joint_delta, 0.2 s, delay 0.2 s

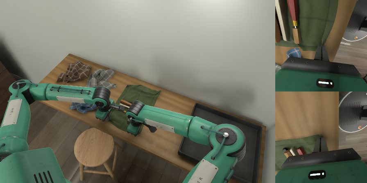R joints 103 16 -113 105 -83 68 -6, 505 -3 14, 0 0 -100, -100 -2 0, 3. L joints 77 45 -83 116 80 -91 -19, 504 172 14, 0 -1 -100, -100 0 0, 3. Torso joints 579. Base. Camera 133 -191 927, 53 26 -80, 44 -90 0

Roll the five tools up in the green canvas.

R515505515495521519487501 L518500514501522482501501 B500500500
